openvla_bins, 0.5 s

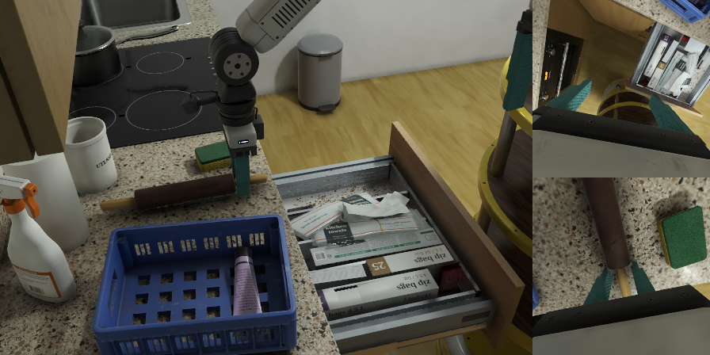R -48 8 1058, 2 79 62, -22 -60 77, 37. L 318 -59 613, 5 78 62, -36 -57 74, 110. Camera 865, -5 -78 -62

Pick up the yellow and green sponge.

126 86 106 129 127 123 172 128 128 128 128 128 128 255
